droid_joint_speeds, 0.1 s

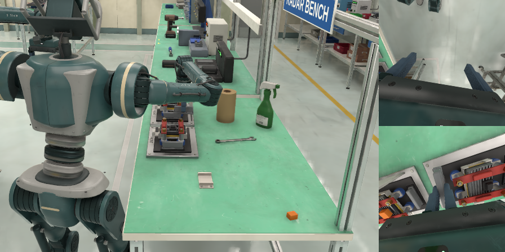R joints 74 42 -69 81 -104 98 114, 540 -270 975, 0 -1 -100, -98 -18 0, 12. L joints -15 127 37 123 -51 84 -132, 328 256 1162, 0 0 -100, 0 100 0, 110. Torso joints 428. Base. Camera -1142 -662 1619, 90 19 -39, 22 -97 3

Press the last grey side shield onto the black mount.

[0.05, -0.24, -0.03, 0.09, 0.00, 0.09, 0.11, 1.00, 0.00, 0.00, 0.00, 0.00, 0.00, 0.00, 0.00, 0.00, 0.000, 0.000, 0.000, 0.00]
